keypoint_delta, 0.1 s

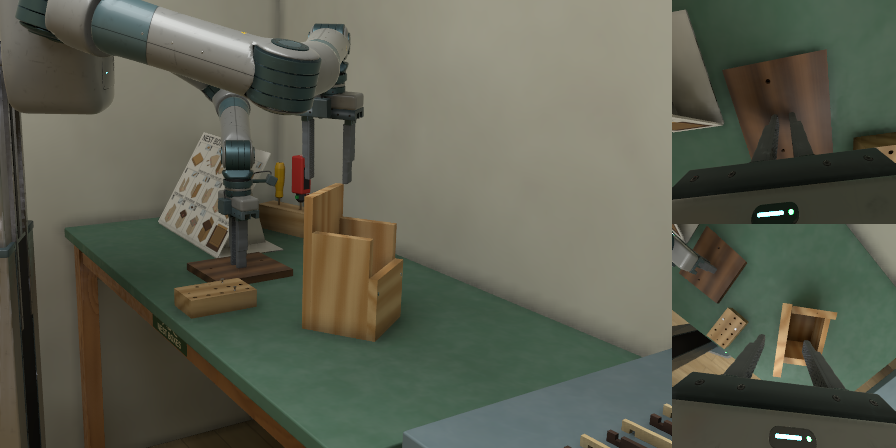R -7 299 1579, 2 100 8, 92 1 -39, 70. L -219 569 1856, 1 100 0, 54 0 -84, 19. Base. Camera 599, 1 25 97, 100 -3 0

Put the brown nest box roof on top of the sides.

R481493515502500503497500493 L497477502499500495494500503 B500500500
